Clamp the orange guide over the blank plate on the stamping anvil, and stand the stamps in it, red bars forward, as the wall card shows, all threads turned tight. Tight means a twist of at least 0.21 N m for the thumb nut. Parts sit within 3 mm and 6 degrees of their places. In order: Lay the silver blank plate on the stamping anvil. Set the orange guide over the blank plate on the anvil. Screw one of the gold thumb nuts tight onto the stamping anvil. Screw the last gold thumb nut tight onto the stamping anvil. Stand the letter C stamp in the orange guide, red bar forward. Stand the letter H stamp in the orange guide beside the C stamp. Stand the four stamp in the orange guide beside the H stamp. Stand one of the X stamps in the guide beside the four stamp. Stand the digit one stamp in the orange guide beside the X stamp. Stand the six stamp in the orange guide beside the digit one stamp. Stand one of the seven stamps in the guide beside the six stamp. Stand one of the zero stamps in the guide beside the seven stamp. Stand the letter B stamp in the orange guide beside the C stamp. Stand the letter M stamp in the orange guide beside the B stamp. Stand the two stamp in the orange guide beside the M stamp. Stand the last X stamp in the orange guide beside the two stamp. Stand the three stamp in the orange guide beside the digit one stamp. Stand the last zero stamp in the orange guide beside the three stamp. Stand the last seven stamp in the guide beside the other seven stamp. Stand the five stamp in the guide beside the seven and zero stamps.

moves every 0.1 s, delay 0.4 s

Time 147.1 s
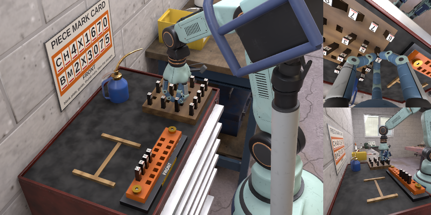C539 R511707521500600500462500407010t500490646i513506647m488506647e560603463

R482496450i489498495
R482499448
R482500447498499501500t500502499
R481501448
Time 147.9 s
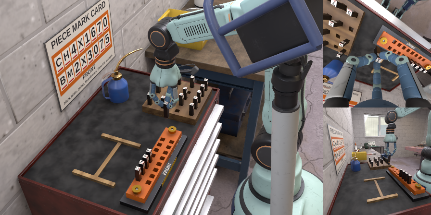C539 R501692491500600500463500407010t500490645i513507647m488506647e573600451

R491519476m512498495
R496519488t500501500
R498515496
Ri488498495
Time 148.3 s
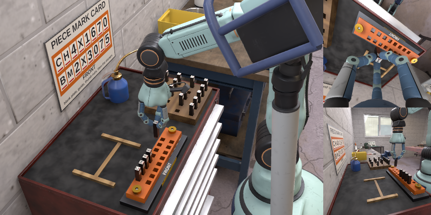C539 R493692468500600500463500407010t500490646i513507647m488506647e573600452

R500502500499500500500
Rm512498494
R500500500
hold
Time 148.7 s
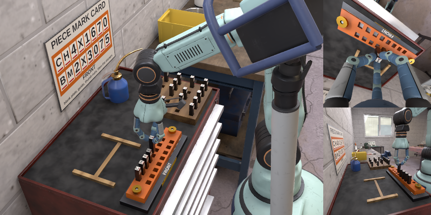C539 R491700462500600500463500407010t500489646i513507647m488506647e570601453

hold
R501502502498500501500
R502504503497499502500
R502507503497499502500
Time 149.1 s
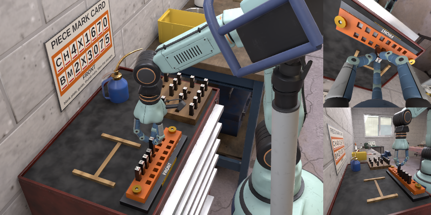C539 R491700462500600499463499407010t500489646i513507647m488506647e569601453

R501510501
R500512500500500500500
R500512499
R500509500
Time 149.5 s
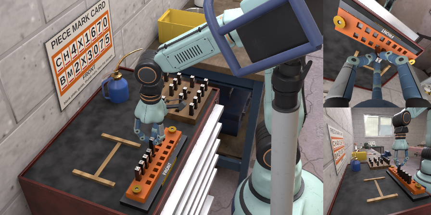C539 R491701462499600496464496407010t500489646i513507647m488506647e570601453

R500506500
hold
hold
hold
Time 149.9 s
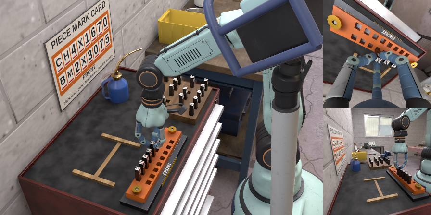C539 R492706462498600495464495407010t500489646i513507647m488506647e568601454

Rt500501499i491498496m509499496
R500500500500499500500t500501500i497499499m503499499
Rt500499500i501501500m499501500
R500498500500501500500t500496500i503502500m497502500
R501492501t500495500i504503500m496502500
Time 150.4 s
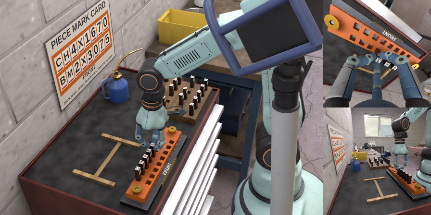C539 R492708462498600495464495407010t500489646i513507647m488506647e567601454

R503486504i503502500
R509487514t500496500i501501500m499501500
R516492526i499500500
R523497536501500499500
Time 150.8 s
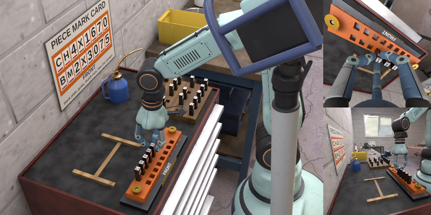C539 R492707462498600495464495407013t500488646i515508647m486507647e567601454

R527500542502500499500
R528501545502501499500t500499501
R529500546502501498500
R528500546503501498500
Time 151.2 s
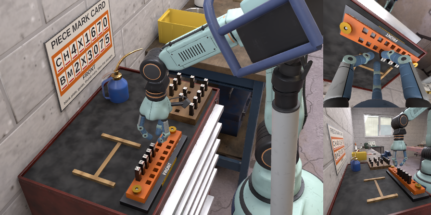C539 R497702471498600495464494407021t500483646i517509647m484509647e573600452

R529501547
R528502545502500499500
R527502543502500498500
R523505536
